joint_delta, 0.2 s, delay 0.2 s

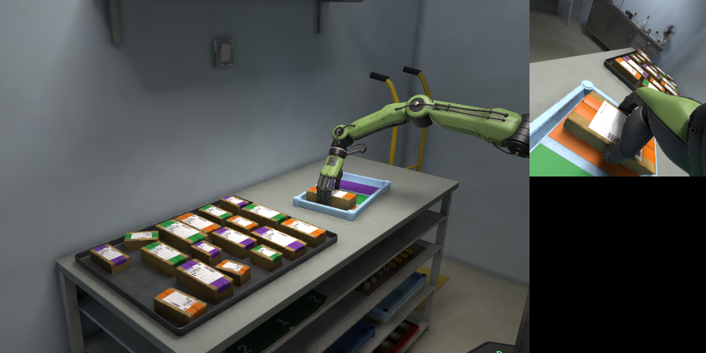R joints -52 101 46 60 80, 376 -657 806, 1 0 -100, 89 45 1, 66, tips 15 6 124, 21 87 126, 4 88 125, -13 88 122. Torso joints 558. Base. Camera 1415 535 1438, -50 -80 -34, -85 53 2

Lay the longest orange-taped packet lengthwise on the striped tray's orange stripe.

R500492517472485485t500515500i500492500m499495499r500498500 B500500500
